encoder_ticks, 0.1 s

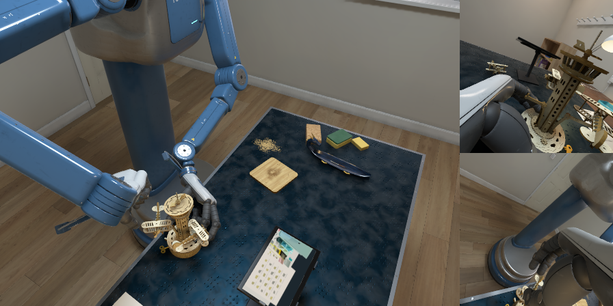R joints 20 92 -48 102 122 -87 -142, 381 -582 206, 3 17 -99, -77 63 8, 38, tips 21 37 176, 34 96 178, 9 96 177, -15 57 94, -31 55 85. L joints 24 -7 -89 74 -46 -44 148, 461 -470 41, 14 -86 -49, -99 -11 -9, 96, tips 21 -2 177, 34 -107 178, 9 -131 178, -14 -57 94, -30 -55 85. Torso joints 502. Camera 895 -916 932, -38 63 -67, 86 51 -1
2279,3091,1504,3203,3435,1056,437,38,21,37,176,34,96,178,9,96,177,-15,57,94,-31,55,85,2318,1968,1034,2890,1524,1543,3733,96,21,-2,177,34,-107,178,9,-131,178,-14,-57,94,-30,-55,85,502

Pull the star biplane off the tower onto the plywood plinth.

2278,3088,1503,3202,3432,1059,437,38,21,37,176,34,97,178,9,96,177,-15,57,94,-30,56,85,2317,1969,1034,2891,1523,1542,3733,92,22,-1,177,34,-96,178,10,-131,178,-15,-57,94,-29,-55,85,502
